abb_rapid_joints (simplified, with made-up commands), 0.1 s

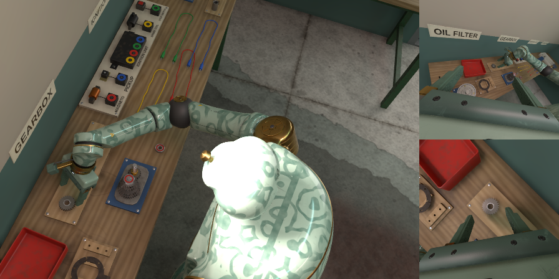R joints 69 13 -69 81 -144 92 -33, 536 19 76, 15 33 -93, 91 -41 1, 70. L joints -25 55 85 142 -94 96 -17, 295 354 372, 73 -49 -48, -43 -87 23, 110. Torso joints 353. Base. Camera 94 458 1378, 10 -52 -85, -91 -40 14
T_ROB_R: MoveAbsJ [69.2,13.3,-69.1,80.9,-144.5,92.4,-32.7], v10, fine, tool0;
T_ROB_R: g_MoveTo 70.5;
T_ROB_L: MoveAbsJ [-24.9,55.2,84.9,142.2,-94.2,96.4,-16.8], v10, fine, tool0;
T_ROB_L: g_MoveTo 110.0;
Set_torso [352.6];
Set_base [0.0,0.0,0.0];

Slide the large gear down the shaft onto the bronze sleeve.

T_ROB_R: MoveAbsJ [68.9,11.6,-69.2,78.7,-145.6,91.0,-31.3], v150, fine, tool0;
T_ROB_L: MoveAbsJ [-24.9,55.1,84.9,142.3,-94.2,96.3,-16.8], v10, fine, tool0;
Set_base [-0.1,-0.2,0.0];
